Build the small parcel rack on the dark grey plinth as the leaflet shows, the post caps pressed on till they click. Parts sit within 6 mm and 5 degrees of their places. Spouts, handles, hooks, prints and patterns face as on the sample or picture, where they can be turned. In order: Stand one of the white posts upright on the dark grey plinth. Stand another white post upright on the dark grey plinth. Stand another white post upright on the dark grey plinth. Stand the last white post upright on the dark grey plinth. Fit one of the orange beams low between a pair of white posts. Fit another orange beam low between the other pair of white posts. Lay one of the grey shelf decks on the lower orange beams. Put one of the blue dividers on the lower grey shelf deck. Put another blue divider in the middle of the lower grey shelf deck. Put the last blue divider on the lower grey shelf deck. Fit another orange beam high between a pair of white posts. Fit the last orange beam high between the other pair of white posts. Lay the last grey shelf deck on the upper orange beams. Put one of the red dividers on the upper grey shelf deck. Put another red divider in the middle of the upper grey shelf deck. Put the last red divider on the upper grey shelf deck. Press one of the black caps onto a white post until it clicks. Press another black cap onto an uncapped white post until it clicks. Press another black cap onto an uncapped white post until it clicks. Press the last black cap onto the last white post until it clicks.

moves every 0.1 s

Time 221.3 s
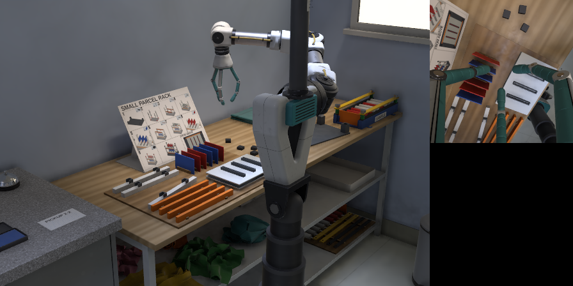C520 R505659819506600504569499428045t500471700i525514699m475514699e586592781

R471530445498496502500
R470530445498496502500
R472530445498495502500e489507502
R472530445499495501500e483506502
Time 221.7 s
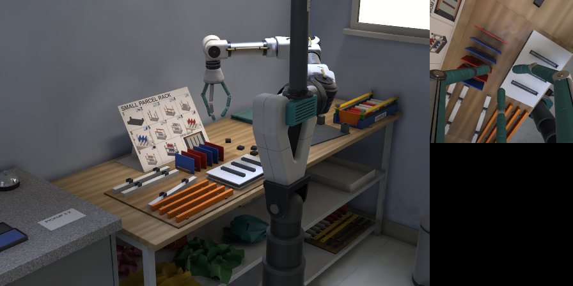C520 R495670801504600503573499432045t500471700i525514699m475514699e583595782

R472530445499495501500e480507502
R471531445499495501500e478509502
R471532446499495502500e477508501
R472532446499495502500
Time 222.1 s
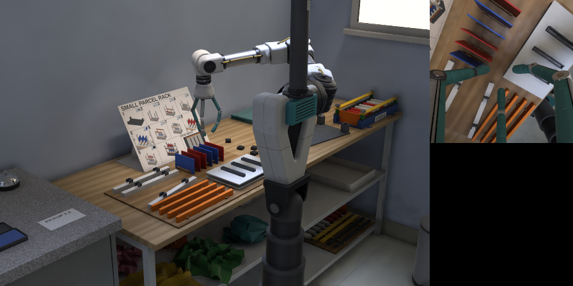C520 R486679785503600503576499435045t500471700i525514699m475514699e575597782

R472532446499496501500
R472532447499496501500
R472533447498495501500e465512497
R472533447499495502500
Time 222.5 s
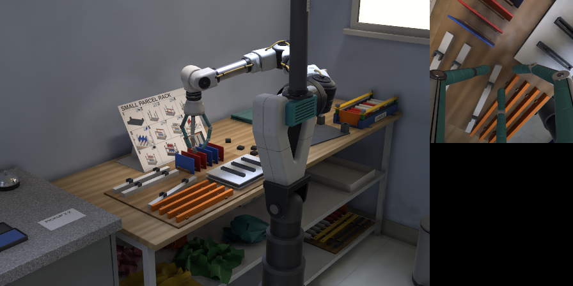C520 R476692765502600502580499440045t500471700i525514699m475514699e564600782

R473534447499495502500
R473535448499496501500
R474537450499496501500
R476538455499496501500
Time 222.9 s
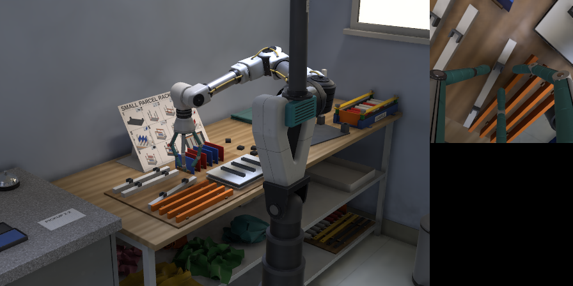C520 R466704748501600501583499444045t500471700i525514699m475514699e550606779

R480538462499496501500e469522490
R487533474e480518493
R494525486e490513496
R499515495
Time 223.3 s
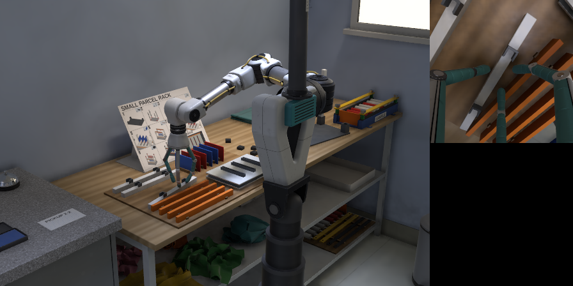C520 R462715740501600500585499447045t500471700i525514699m475514699e541612776

R500506499
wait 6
R500499499
hold
hold
R500500499
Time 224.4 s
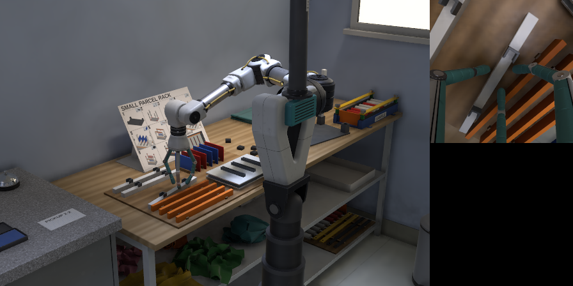C520 R462716740500600500585500447045t500471700i525514699m475514699e541613776

R499502499500500501500
R499504499
R500505499
R500505499
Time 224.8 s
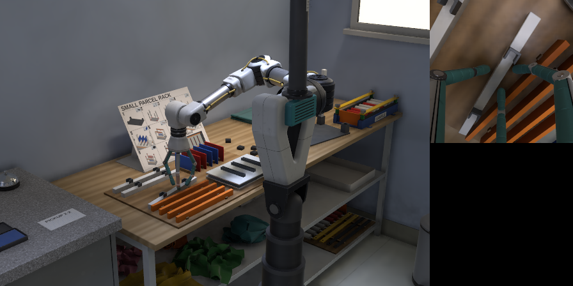C520 R462718740500600500585500447045t500471700i525514699m475514699e541614776

R500505499
R500505499
R500505498
R500505498
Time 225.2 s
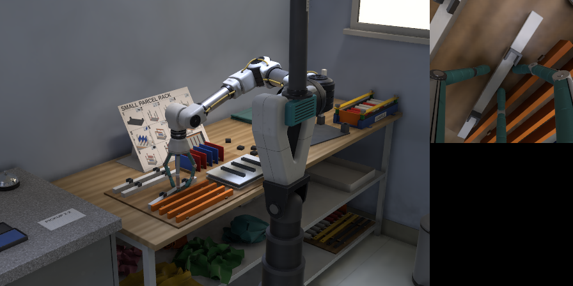C520 R462720740500600500585500447045t500471700i525514699m475514699e541615776

R500505499
R500505499
R500504499
hold
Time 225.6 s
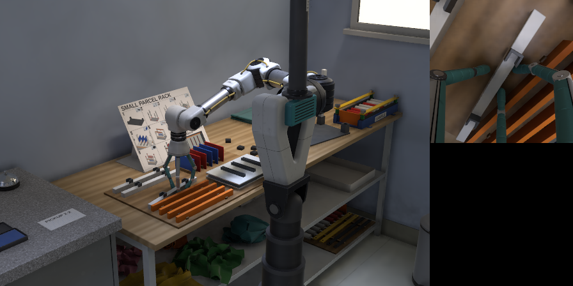C520 R461722740500600500585500447045t500471700i525514699m475514699e540617776

hold
hold
Rt500503500i498499500m502499500
Rt500505500i496498500m504498500
Rt500505500i496498500m504498500
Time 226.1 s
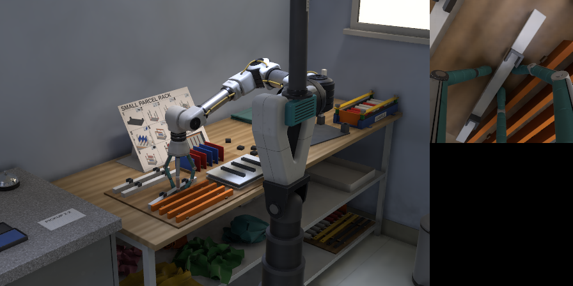C520 R461722740500600500585500447038t500475700i522513699m478513699e540617776

Rt500505500i496498500m504498500
Rt500505500i496498500m504498500
Rt500505500i496498500m504498500
Rt500505500i496497500m504497500
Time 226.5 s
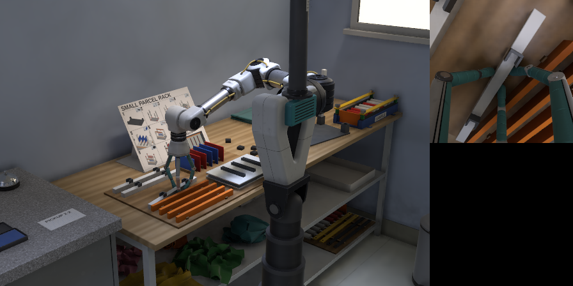C520 R461722740500600500585500447028t500480700i517511700m482511700e540617776

Rt500501500i496497500m504497500
Ri501500500m504497500
Rm505496500
Rm505496500
Rt500501499m505496499
Rm506495499
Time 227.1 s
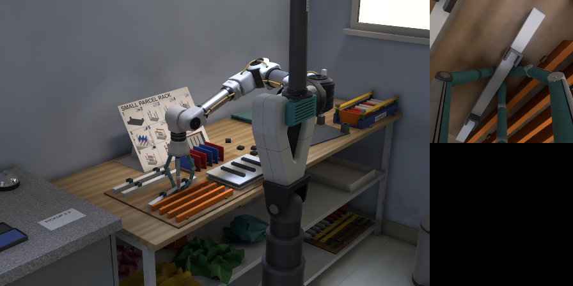C520 R461722740500600500585500447026t500479700i518511700m487509701e540617776

Rm506495499
Rt500501500m506495499
Rm506495499
Rm506495499
Rm506495499
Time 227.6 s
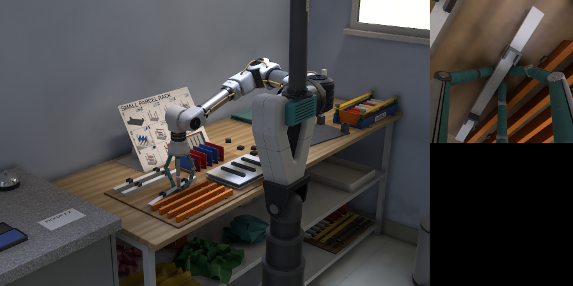C520 R461722740500600500585500447024t500477700i518511700m491507701e540617776

Rm506494499
R501500499t500510497i490494497m511492495
Rt500518494i480488493m520486489
Rt500525491i474485489m527481484
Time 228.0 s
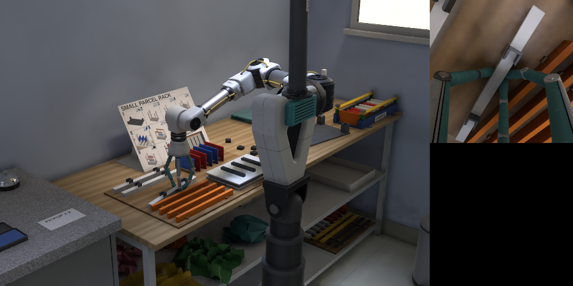C520 R462722740500600500585500447014t500479699i509507697m498507699e540617776

Ri483487491m522481486
Ri485488493m521480487
Ri486487493
Rm520479487
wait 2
R498496500500501500500
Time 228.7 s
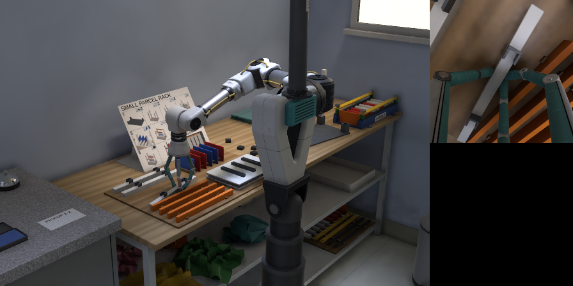C520 R462722740500600500585500447012t500479699i508506697m499506698e540617776

R497494501500503500500m519478487
R494494503500506500500
R493496504500508500500i486487493m518477488
R491497505500509500500
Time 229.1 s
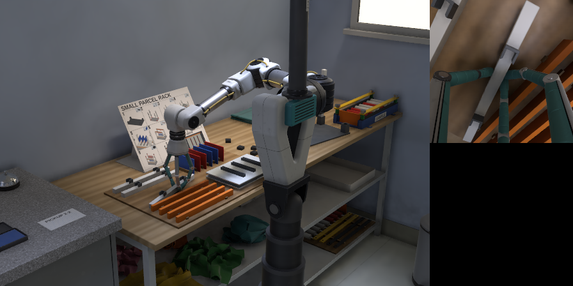C520 R460721742500600500581500442012t500479699i509505697m500506698e540617775

R491498505501509500500m516477488
R492500504501508500500
R495502503500506500500m514477489
R497502502500504500500
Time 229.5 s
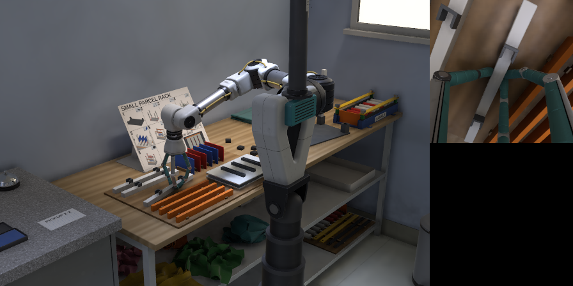C520 R457722743500600500576500435012t500479699i509505697m500506698e538617775

R499501500
Ri486488493m514476489
hold
hold
R500499499t500513496i493494497m508489495
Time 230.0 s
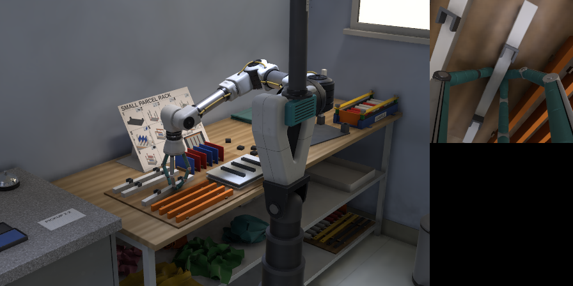C520 R457722744500600500575500433012t500478699i509505697m500505698e538618775

Rt500501500i500500501m501500500
Rt500499500i501500500m499500500
Rt500499500i501500500m498500500
Rt500498499i501500499m498500499
Rt500498500i502501500m497500500
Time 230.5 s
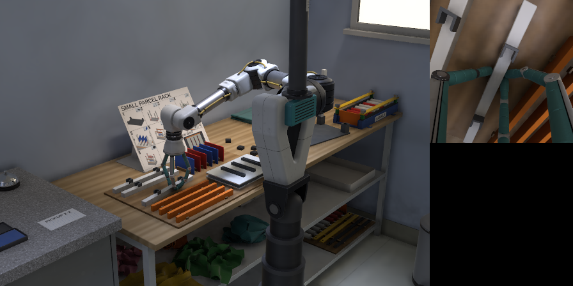C520 R457722744500600500575500433017t500476699i511506697m498507699e538618775

Rt500491500i510505501m486505500
Rt500490501i512507502m479508501
Rt500495500i510506502m482507501
Rt500501500i505503501m490503500
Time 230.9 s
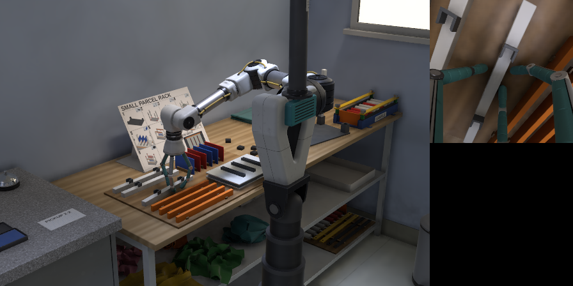C520 R457722744500600500575500433044t500466700i522513699m479514699e538618775

Rt500503500m496500500
Rt500504500i501501500
Ri501501500
hold
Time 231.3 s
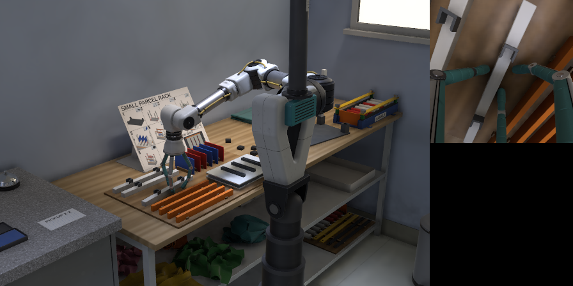C520 R457722744500600500575500433045t500471699i525514699m475514699e538618775

hold
R500493499
R500486498
R498475495
R494468490500499500500e495482498
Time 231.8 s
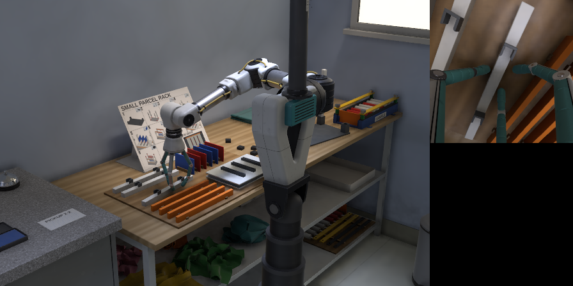C520 R457719744500600500575500433045t500471699i525515699m475514699e538616775

R485466478500498500500e483481492
R475469465500496499500
R467477454500495499500
R464484450500494500500
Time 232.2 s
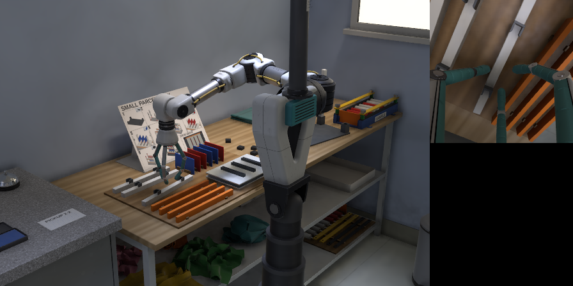C520 R450709734500600500577500436045t500471699i525515699m475514699e530611771

R463494447500494500500e457501471
R464502448500494500500e457504468
R469513456500495500500
R477521466
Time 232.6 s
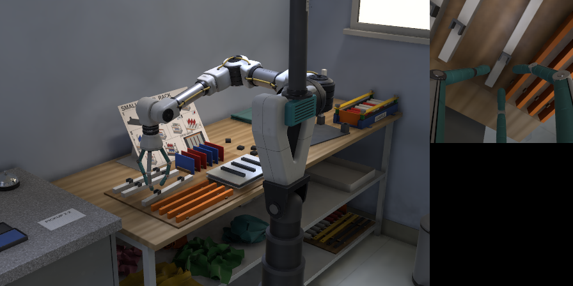C520 R438708718501600500581499442045t500471699i525515699m475514699e515612760

R487524480
R494521491500499501500
R499513497
hold
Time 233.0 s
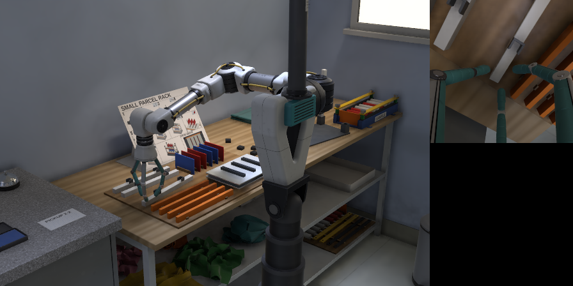C520 R434716713501600500582499443045t500471699i525515699m475514699e511617756

hold
hold
hold
R499501499
R499503499
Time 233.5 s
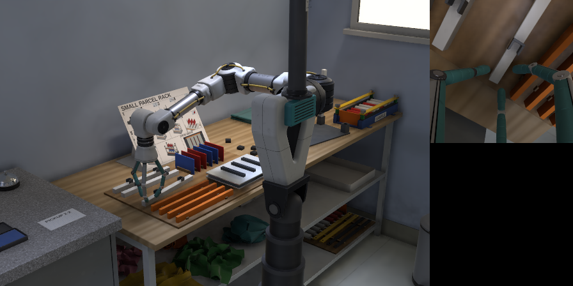C520 R434716713500600500582500443045t500471699i525515699m475514699e511617756

R499505499
R500505499
R500505499
R501506499
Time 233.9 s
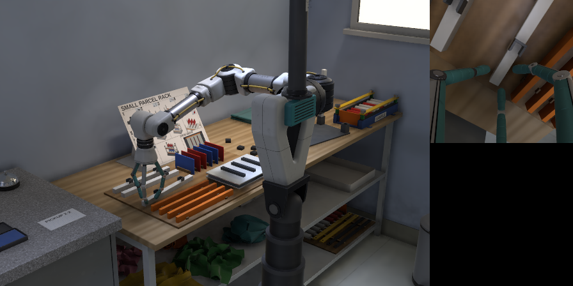C520 R434718713500600500582500443045t500471699i525515699m475514699e511618756

R500506498
R500506498
R500505499
R500505499
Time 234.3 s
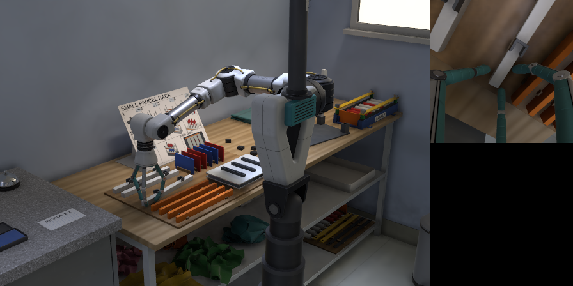C520 R434721713500600500582500443045t500471699i525515699m475514699e511620756

R500505499
R500505499
R501504499501500500500
R501503499
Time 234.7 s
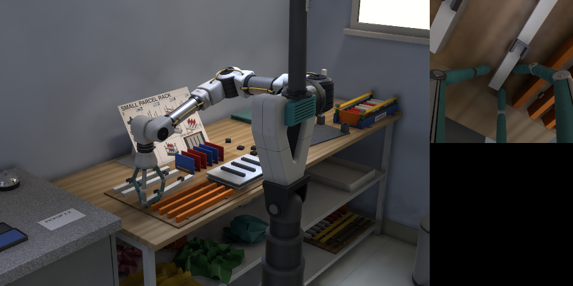C520 R434722713500600500582500443045t500471699i525515699m475515699e511621755

R501503499
R500499499
hold
Ri501500501m500500501
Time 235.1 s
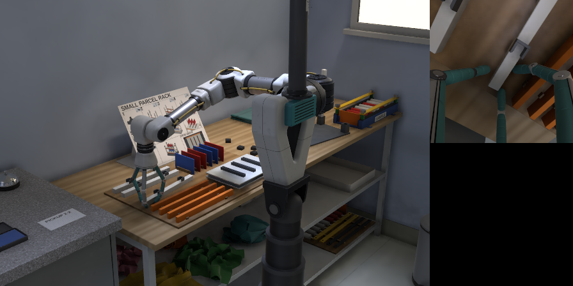C520 R434722713500600500582500443045t500471699i525515699m475515699e510621755

hold
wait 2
Rt500501500i499499500m501499500
R501500499t500505500i495497500m505497500
hold
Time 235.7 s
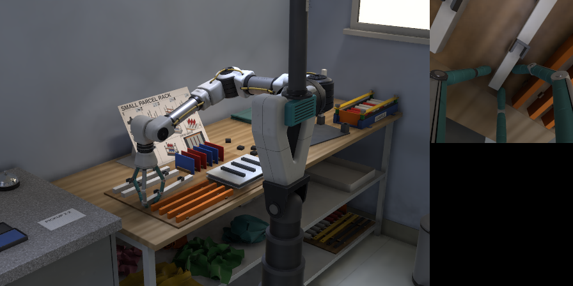C520 R434722713500600500582500443039t500474699i522513700m478513700e510621755

Rt500505500i495497500m505497500
Rt500505500i495497500m505497500
Ri495497500m505497500
Rt500504500i495497500m505497500
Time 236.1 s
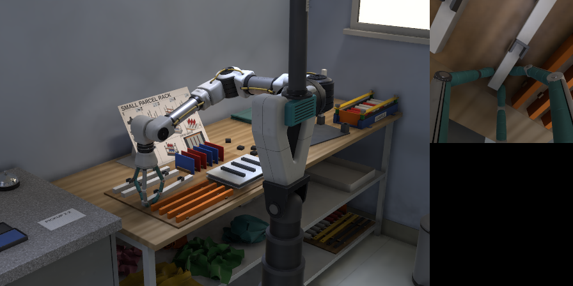C520 R434722713500600500582500443028t500479700i518510700m482510700e510621755

Rt500499500i495497500m505497500
Ri495497500m500500499
Ri494496500
Rt500501500i495496500m498501500
Rt500501500i494496500
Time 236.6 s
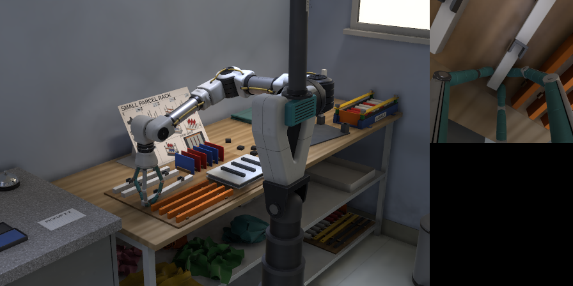C520 R434722713500600500582500443026t500477700i513508700m483510699e510621755

Ri494496499
Ri494496499
Ri494495499
hold
Ri494495499
Ri494495499
hold
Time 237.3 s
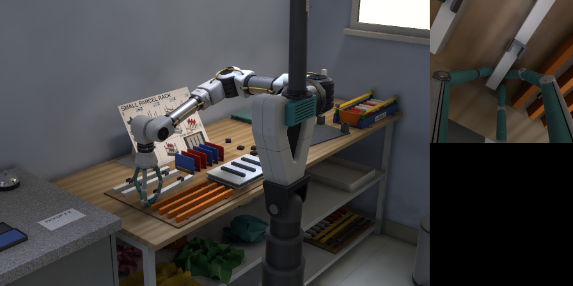C520 R434722713500600500582500443023t500476700i508506701m483510700e510621755

Rt500504499i496496498m502498499
Rt500517495i482488491m518489493
Rt500528489i468480481m532482485
Rt500534486i463475475m535480481
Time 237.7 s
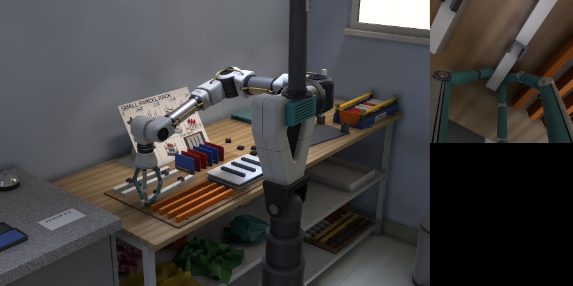C520 R434723713500600500582500443011t500480698i501507698m493507696e510621755

Ri467474477m528480484
hold
Ri469472478
R500499499m527479484
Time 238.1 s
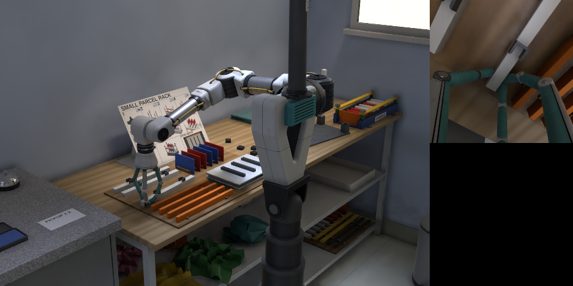C520 R434723713500600500582500443011t500480698i500507698m493506696e510621755

hold
R500500499
Ri470471478m527479484
hold
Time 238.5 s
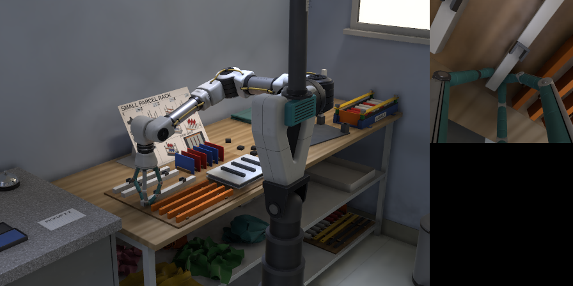C520 R434723713500600500582500443011t500480698i500506698m492506696e510621755

R500501498
Ri472470478m527479484
hold
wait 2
R501495499
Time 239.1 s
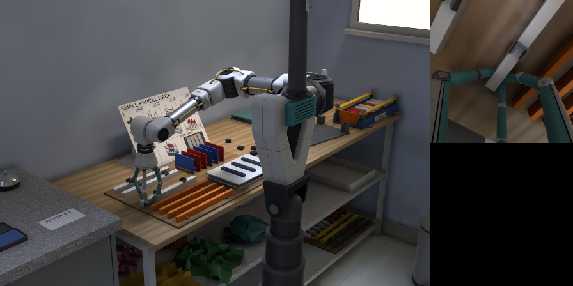C520 R434723713500600500582500443011t500479698i500506698m492506696e510621755

R502486500i473469479m526479485
R502469502
R504453504
R506441507502500499500e509466509
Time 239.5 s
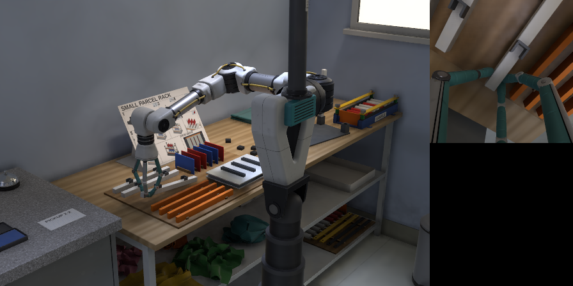C520 R435715714500600500582500443011t500479698i499505698m492505696e512617757

R508436509503500498500e507461506
R510434513504500497500i475469479e508460505
R513435516506500495500i475468478m530482483e508460503
R516436520507500494500e508461501
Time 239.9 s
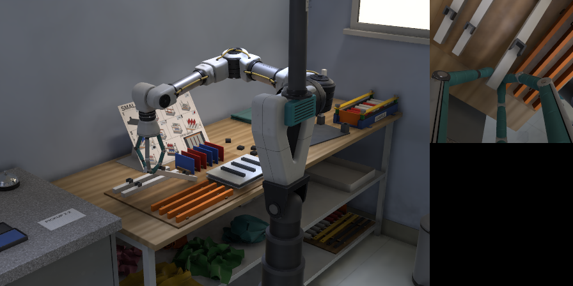C520 R439691720503600505582500443010t500479698i499505698m493505695e515603759

R518438523509501493500i468476478e508461499
R519440525511501492500e506462496
R521442527513500491500m529482484e504463493
R521444528515500489500e503464490
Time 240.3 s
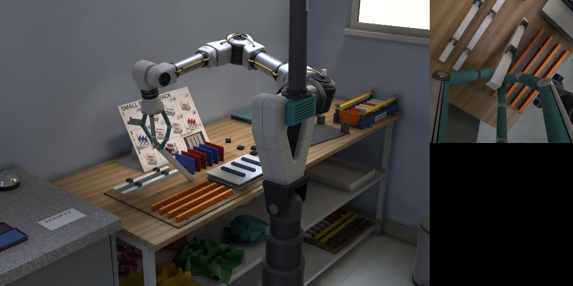C520 R446671730512598517582500443011t500479698i499506698m493505695e518590759

R521445528516500488500e501463486
R518443525517500488500e497452475
R516440520517500488500e498439464
R514437515515500490500e501432456
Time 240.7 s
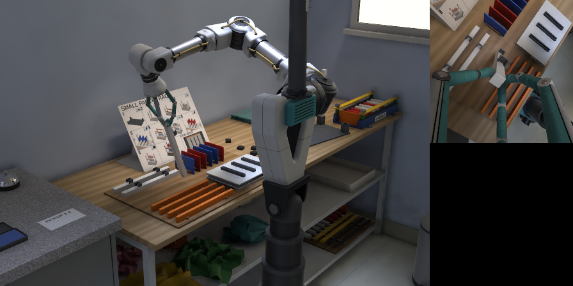C520 R452655739523592533582500443011t500479698i499506698m493505695e518574752

R515437514511500492500e510434458
R524447523503500498500e531450486
R534460533494500504500e553469518
R543476542487500509500e571489544
